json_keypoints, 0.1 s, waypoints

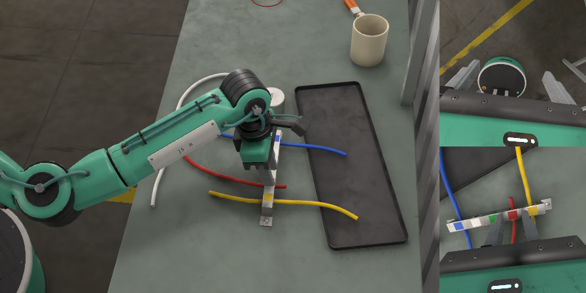R 658 -713 64, 14 -16 -98, -74 -67 0, 31. L 632 -16 188, 0 0 -100, 0 -100 0, 110. Camera 121 -1349 1107, 36 54 -76, 80 -60 -4
{"right": {"points": [640.4, -693.8, 181.6, 676.4, -695.5, 64.4, 639.0, -729.7, 64.3]}, "left": {"points": [632.5, -16.1, 308.4, 632.3, -80.8, 188.2, 632.2, 49.2, 188.5]}}

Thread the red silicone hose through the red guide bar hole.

{"right": {"points": [646.2, -704.0, 166.6, 692.9, -716.1, 53.8, 657.0, -751.9, 54.2]}, "left": {"points": [632.6, -16.4, 308.4, 632.5, -81.3, 188.4, 632.5, 48.7, 188.5]}}
